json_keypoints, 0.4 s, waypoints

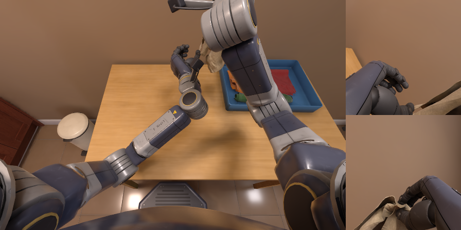R 564 -149 1332, 70 -25 -67, 63 -22 75, 0, tips 17 42 123, 22 56 125, 5 55 125, -13 51 122, -27 52 109. L 576 -67 1158, 86 -51 -9, -51 -86 1, 29, tips 15 -25 124, 21 -68 126, 4 -69 125, -13 -69 122, -27 -71 109. Base. Head 0 60. Camera 101 -1 1520, 50 0 -87, 0 -100 0
{"right": {"points": [479.7, -119.6, 1411.6, 557.8, -147.2, 1324.1, 570.4, -151.6, 1339.0], "thumb": [16.5, 41.8, 122.8], "index": [21.9, 56.2, 125.5], "middle": [4.8, 54.7, 124.6], "ring": [-13.0, 50.8, 122.0], "little": [-27.1, 52.3, 109.1]}, "left": {"points": [473.5, -6.5, 1168.8, 563.9, -88.4, 1158.5, 588.8, -46.3, 1158.2], "thumb": [15.2, -24.6, 124.4], "index": [21.2, -68.0, 125.5], "middle": [4.3, -69.0, 125.3], "ring": [-12.6, -69.0, 121.7], "little": [-27.4, -71.3, 109.3]}, "base": [0.0, 0.0, 0.000], "head": [0.000, 1.045]}

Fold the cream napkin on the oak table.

{"right": {"points": [479.8, -119.9, 1411.5, 557.9, -147.4, 1324.1, 570.5, -151.8, 1339.0], "thumb": [18.5, 64.0, 112.3], "index": [20.1, 40.7, 119.1], "middle": [4.6, 48.7, 121.8], "ring": [-12.8, 51.0, 121.7], "little": [-27.2, 52.2, 109.1]}, "left": {"points": [484.7, -21.9, 1168.3, 576.6, -102.2, 1157.9, 600.7, -59.8, 1157.6], "thumb": [15.0, -24.9, 124.3], "index": [21.2, -68.8, 125.5], "middle": [4.3, -68.9, 125.3], "little": [-27.3, -71.1, 109.3]}}
